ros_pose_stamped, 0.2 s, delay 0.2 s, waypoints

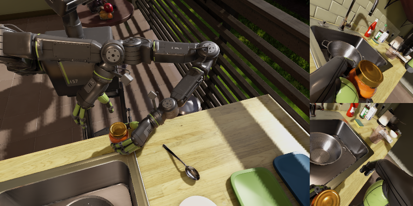R 366 68 184, 3 1 -100, 45 -89 0, 86, tips 15 -4 124, 24 97 126, 6 97 125, -10 40 66, -22 39 60. L 377 117 70, -24 -90 -37, -97 26 0, 59, tips 15 -10 124, 20 -82 125, 3 -84 125, -13 -86 121, -27 -82 109. Camera 828 183 706, -68 12 -73, 18 98 -1
right_pose: {position: {x: 0.3662, y: 0.0680, z: 0.1836}, orientation: {x: -0.972, y: -0.233, z: -0.014, w: 0.001}}
right_gripper: {position: 0.0859}
right_thumb: {thumb_x: 0.0150, thumb_y: -0.0040, thumb_z: 0.1245}
right_index: {index_x: 0.0236, index_y: 0.0970, index_z: 0.1256}
right_middle: {middle_x: 0.0059, middle_y: 0.0968, middle_z: 0.1253}
right_ring: {ring_x: -0.0099, ring_y: 0.0405, ring_z: 0.0661}
right_little: {little_x: -0.0215, little_y: 0.0393, little_z: 0.0596}
left_pose: {position: {x: 0.3772, y: 0.1166, z: 0.0704}, orientation: {x: 0.503, y: -0.657, z: 0.340, w: 0.447}}
left_gripper: {position: 0.0585}
left_thumb: {thumb_x: 0.0147, thumb_y: -0.0096, thumb_z: 0.1241}
left_index: {index_x: 0.0199, index_y: -0.0822, index_z: 0.1254}
left_middle: {middle_x: 0.0035, middle_y: -0.0842, middle_z: 0.1251}
left_ring: {ring_x: -0.0130, ring_y: -0.0865, ring_z: 0.1214}
left_little: {little_x: -0.0275, little_y: -0.0818, little_z: 0.1094}

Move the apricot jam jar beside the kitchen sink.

right_pose: {position: {x: 0.3665, y: 0.0719, z: 0.1755}, orientation: {x: -0.979, y: -0.203, z: 0.002, w: -0.003}}
right_gripper: {position: 0.0857}
right_thumb: {thumb_x: 0.0152, thumb_y: -0.0031, thumb_z: 0.1242}
right_index: {index_x: 0.0236, index_y: 0.0979, index_z: 0.1254}
right_middle: {middle_x: 0.0060, middle_y: 0.0969, middle_z: 0.1253}
right_ring: {ring_x: -0.0101, ring_y: 0.0399, ring_z: 0.0668}
right_little: {little_x: -0.0211, little_y: 0.0392, little_z: 0.0591}
left_pose: {position: {x: 0.3665, y: 0.0752, z: 0.0676}, orientation: {x: 0.474, y: -0.677, z: 0.323, w: 0.460}}
left_gripper: {position: 0.0435}
left_thumb: {thumb_x: 0.0167, thumb_y: -0.0518, thumb_z: 0.1133}
left_index: {index_x: 0.0200, index_y: -0.0565, index_z: 0.1207}
left_middle: {middle_x: 0.0041, middle_y: -0.0706, middle_z: 0.1223}
left_ring: {ring_x: -0.0125, ring_y: -0.0795, ring_z: 0.1208}
left_little: {little_x: -0.0275, little_y: -0.0798, little_z: 0.1094}
